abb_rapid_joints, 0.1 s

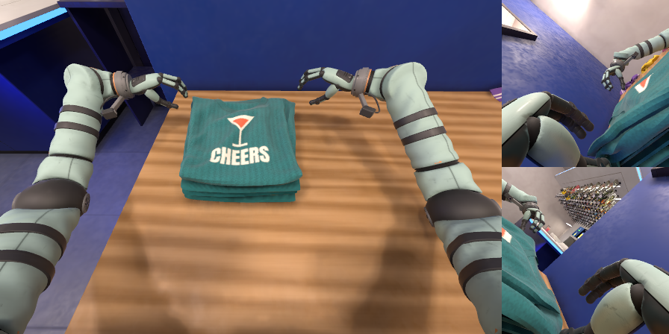R joints 66 44 -12 73 120 -68 -29, 700 -161 939, 31 56 -77, 39 66 64, 43, tips 12 12 105, 18 67 105, 3 67 105. L joints 70 39 1 54 137 -100 -36, 685 203 931, 17 -65 -74, -18 71 -68, 35, tips 13 -15 104, 18 -62 105, 4 -63 105. Torso joints 124. Base. Head 0 36. Camera 234 0 1216, 60 0 -80, 0 -100 0
T_ROB_R: MoveAbsJ [65.9,43.5,-11.7,73.4,119.7,-67.8,-28.5], vmax, fine, tool0;
T_ROB_R: g_MoveTo 42.5;
T_ROB_R: Set_thumb [12.2,11.9,104.5];
T_ROB_R: Set_index [17.6,67.0,105.2];
T_ROB_R: Set_middle [3.1,67.0,105.4];
T_ROB_L: MoveAbsJ [70.3,38.8,0.8,54.2,136.7,-99.7,-36.3], vmax, fine, tool0;
T_ROB_L: g_MoveTo 34.5;
T_ROB_L: Set_thumb [12.8,-15.4,104.2];
T_ROB_L: Set_index [17.9,-62.2,105.2];
T_ROB_L: Set_middle [3.7,-62.8,105.1];
Set_torso [123.7];
Set_base [0.0,0.0,0.0];
Set_head [0.0,36.0];

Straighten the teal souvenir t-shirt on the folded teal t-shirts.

T_ROB_R: MoveAbsJ [64.7,42.1,-9.4,71.1,123.5,-69.9,-33.5], vmax, fine, tool0;
T_ROB_R: g_MoveTo 45.2;
T_ROB_R: Set_thumb [13.2,9.9,104.5];
T_ROB_R: Set_index [17.6,67.2,105.2];
T_ROB_R: Set_middle [3.2,67.2,105.4];
T_ROB_L: MoveAbsJ [68.8,40.6,0.8,58.9,134.5,-97.0,-33.0], vmax, fine, tool0;
T_ROB_L: g_MoveTo 34.4;
T_ROB_L: Set_thumb [12.5,-14.9,104.6];
T_ROB_L: Set_index [17.9,-61.6,105.1];
T_ROB_L: Set_middle [3.6,-62.3,105.0];
Set_base [0.2,0.0,0.0];
Set_head [0.0,36.1];
